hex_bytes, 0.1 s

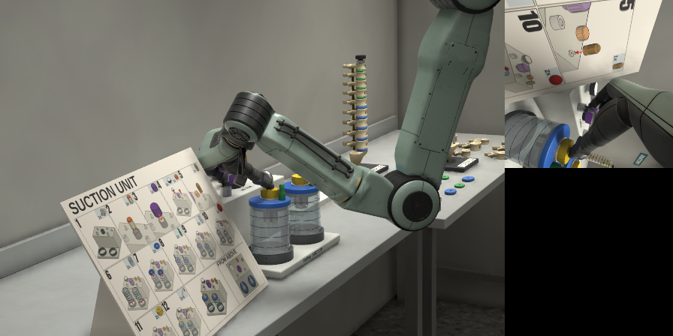R -43 385 1644, 38 62 68, -87 -1 50, 60, tips 19 1 151, 20 107 153, 8 54 76, -13 52 67. Base. Camera 568, -1 22 98, 100 4 0

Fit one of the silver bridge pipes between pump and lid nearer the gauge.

80080080080080080085A7F37BD7FD7F084B7F48008008008007F2800800800800
